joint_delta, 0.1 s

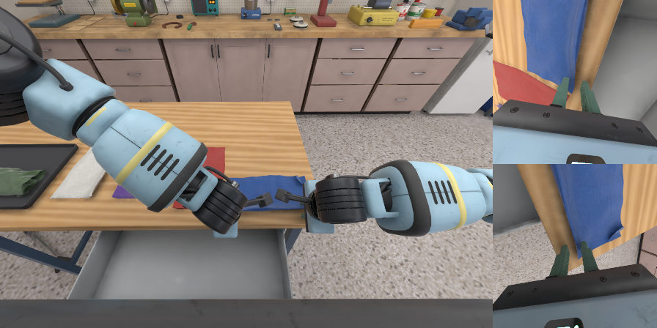R joints 99 44 -98 132 47 -86 3, 418 -161 885, 41 -2 -91, 91 -1 41, 23. L joints 132 7 -130 122 63 -59 34, 409 42 883, 40 0 -92, -92 1 -40, 23. Torso joints 445. Base. Head 0 49. Camera 170 0 1355, 66 0 -75, 0 -100 0

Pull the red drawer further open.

R506499518489588497477500 L504513515492590526432500 B500500500
